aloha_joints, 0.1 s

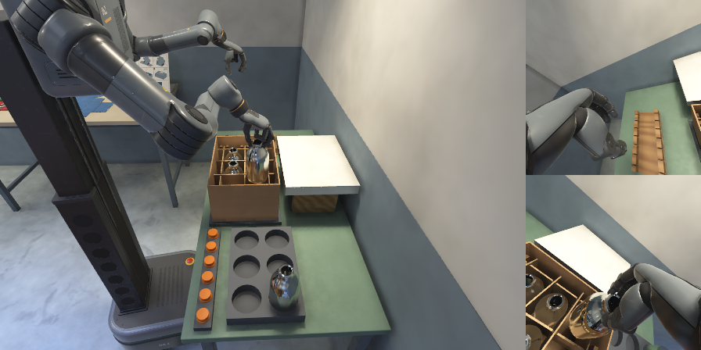R joints 43 36 -80 109 11 -83 98, 496 -20 326, -1 -1 -100, 99 -16 -1, 31, tips 17 21 123, 25 68 125, 6 69 125, -14 43 57. L joints -11 50 0 129 23 -80 50, 479 401 452, 1 0 -100, -90 -43 -1, 44, tips 17 -16 124, 26 -77 124, 6 -77 125, -13 -40 66. Torso joints 912. Base. Camera 333 -850 832, 17 77 -61, 98 -21 1
[-0.197, 0.879, 0.008, 2.246, 0.399, -1.402, 0.880, 0.46, 0.017, -0.016, 0.124, 0.026, -0.077, 0.124, 0.006, -0.077, 0.125, -0.013, -0.040, 0.066, 0.753, 0.635, -1.400, 1.904, 0.193, -1.456, 1.707, 0.32, 0.017, 0.021, 0.123, 0.025, 0.068, 0.125, 0.006, 0.069, 0.125, -0.014, 0.043, 0.057, 0.912, 0.000, 0.000, 0.000]

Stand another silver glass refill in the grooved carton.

[-0.198, 0.879, 0.009, 2.247, 0.399, -1.402, 0.880, 0.47, 0.017, -0.016, 0.124, 0.027, -0.077, 0.124, 0.006, -0.078, 0.124, -0.013, -0.040, 0.066, 0.716, 0.601, -1.433, 1.813, 0.138, -1.389, 1.728, 0.17, 0.019, 0.044, 0.117, 0.024, 0.057, 0.122, 0.006, 0.056, 0.120, -0.013, 0.043, 0.057, 0.913, 0.000, 0.000, 0.000]
